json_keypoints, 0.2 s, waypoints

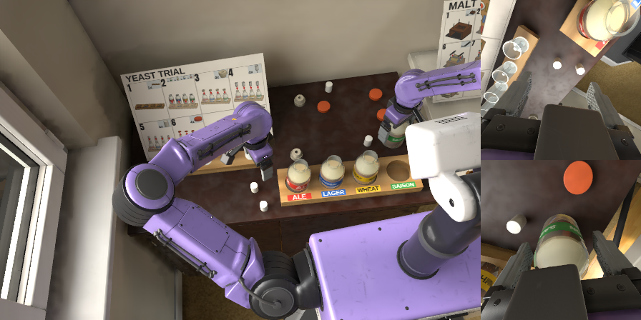R 518 -211 63, 0 0 -100, 41 -91 0, 93. L 441 219 173, 0 0 -100, -95 -32 0, 86. Base. Camera -92 247 1193, 47 2 -88, -17 -98 -11
{"right": {"points": [518.0, -211.1, 183.2, 494.6, -160.1, 63.1, 541.3, -262.9, 63.3]}, "left": {"points": [440.7, 219.3, 292.9, 390.6, 202.3, 173.0, 490.8, 236.4, 172.9]}, "base": [0.0, 0.0, 0.000]}

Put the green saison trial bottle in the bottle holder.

{"right": {"points": [518.1, -211.1, 183.3, 506.8, -186.9, 63.2, 529.0, -235.9, 63.3]}, "left": {"points": [440.8, 219.4, 292.9, 390.6, 202.4, 172.9, 490.9, 236.4, 172.9]}}
